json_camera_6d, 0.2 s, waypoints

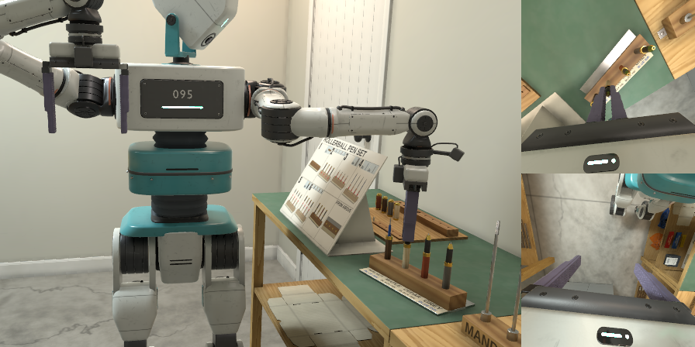R -351 -95 1042, -3 98 21, 98 -1 20, 128. L 337 139 1165, -3 98 21, -22 20 -95, 11. Base. Camera 486, 3 -98 -21
{"right": {"position": [-0.351, -0.095, 1.042], "rotation": [-0.197, -0.210, 0.957, 0.980, -0.011, 0.200], "gripper": 0.128}, "left": {"position": [0.337, 0.139, 1.165], "rotation": [0.975, 0.079, -0.210, -0.221, 0.200, -0.955], "gripper": 0.011}, "base": [0.000, 0.000, 0.000]}

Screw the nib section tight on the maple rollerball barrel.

{"right": {"position": [-0.351, -0.095, 1.042], "rotation": [-0.197, -0.210, 0.957, 0.980, -0.011, 0.200], "gripper": 0.128}, "left": {"position": [0.337, 0.144, 1.166], "rotation": [0.957, 0.092, -0.276, -0.289, 0.194, -0.938], "gripper": 0.000}, "base": [0.000, 0.000, 0.000]}
